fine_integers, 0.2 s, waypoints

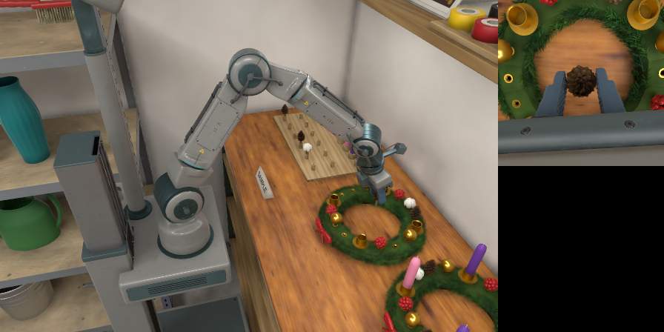R 632 -51 125, 34 3 -94, 10 -100 0, 32. Base. Camera 84 -814 909, 16 78 -61, 97 -22 -2
63234,-5142,12530,-30764,-1492,-5398,3160,0,0,0

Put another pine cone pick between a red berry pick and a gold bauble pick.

63348,-10813,12219,-30899,-554,-5420,2775,-2,0,-3
